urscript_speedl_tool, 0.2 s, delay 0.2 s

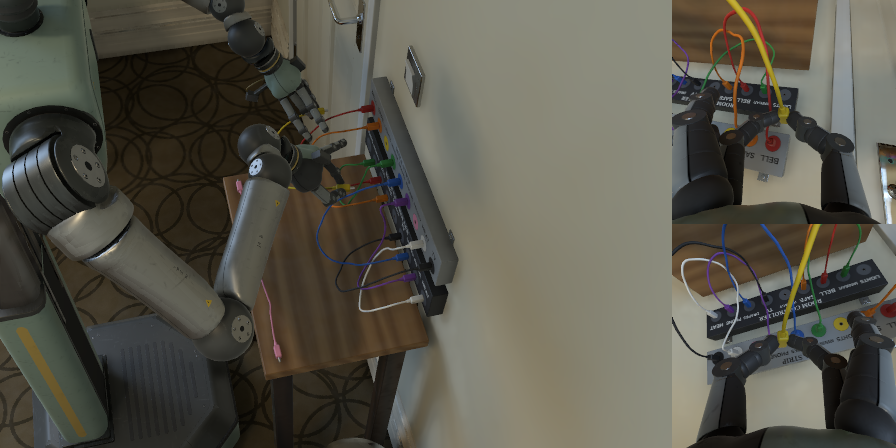R 55 1283 998, 64 74 21, -12 -18 98, 7, tips 0 -15 144, 23 77 146, 0 10 146, -23 88 141. L 2 1343 1260, 61 79 -9, -6 16 99, 6, tips 0 12 144, 23 -78 145, 0 -12 145, -23 -87 141. Base. Camera 1551, 3 82 58, 100 -4 0

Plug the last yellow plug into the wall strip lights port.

speedl(in_tool([-0.008, 0.001, 0.018, 0.00, 0.00, 0.00]), a=5) # right
rq_move(255) # right
set_thumb([0.000, 0.000, 0.000]) # right
set_index([0.000, 0.000, 0.000]) # right
set_middle([0.000, 0.000, 0.000]) # right
set_ring([0.000, 0.000, 0.000]) # right
speedl(in_tool([0.000, 0.002, 0.175, 0.00, 0.00, 0.00]), a=5) # left
rq_move(255) # left
set_thumb([0.000, 0.000, 0.000]) # left
set_index([0.000, 0.000, 0.000]) # left
set_middle([0.000, 0.000, 0.000]) # left
set_ring([0.000, 0.000, 0.000]) # left
set_base([0.000, 0.000, 0.00])
